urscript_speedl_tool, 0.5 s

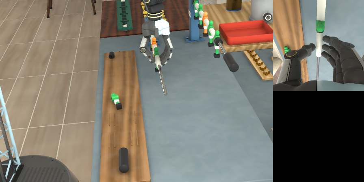R 29 743 1654, 0 100 0, 100 0 4, 21, tips 0 -22 174, 30 22 178, 0 22 178, -30 22 178. Camera 873, -4 48 88, 100 8 0

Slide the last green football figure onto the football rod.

speedl(in_tool([-0.114, -0.099, -0.061, 0.00, 0.00, -0.15]), a=5)
rq_move(194)
set_thumb([0.000, -0.005, 0.002])
set_index([0.000, 0.004, 0.001])
set_middle([0.000, 0.004, 0.001])
set_ring([0.000, 0.003, 0.001])
